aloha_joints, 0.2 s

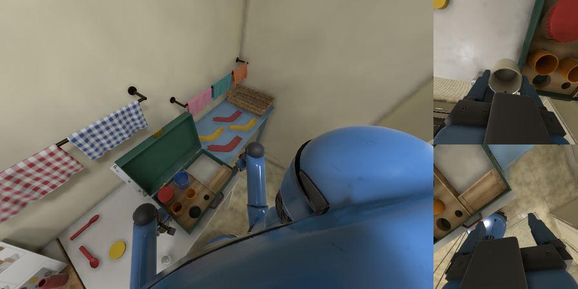R joints 28 -6 128 5 -112 -26, 397 -354 216, 17 0 -99, 0 -100 0, 94. L joints -21 -12 121 -1 -108 44, 357 119 147, 0 1 -100, 40 -92 -1, 67. Torso joints 785. Base. Head -29 51. Camera 132 -37 925, 53 -31 -79, -49 -87 1
[-0.372, -0.214, 2.118, -0.017, -1.887, 0.774, 0.71, 0.497, -0.103, 2.232, 0.095, -1.956, -0.454, 1.00, 0.785, 0.000, 0.000, 0.000, -0.513, 0.888]

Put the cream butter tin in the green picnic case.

[-0.520, -0.170, 2.080, -0.011, -1.894, 0.923, 0.66, 0.498, -0.102, 2.231, 0.096, -1.956, -0.454, 1.00, 0.785, 0.000, 0.000, 0.000, -0.513, 0.888]
